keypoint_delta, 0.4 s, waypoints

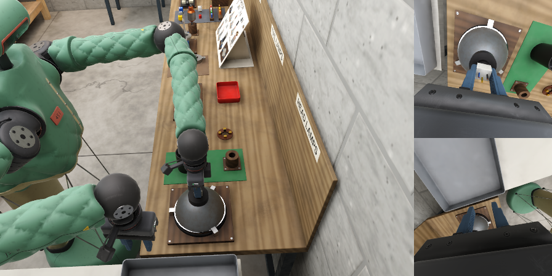R -195 710 341, 0 100 0, -100 0 8, 38. L -66 830 581, 0 100 0, -3 0 100, 29. Base. Camera 1782, -3 72 70, 100 4 0

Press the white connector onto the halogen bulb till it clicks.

R500499501499501500499500498 L500498500500499518501500482 B500499500
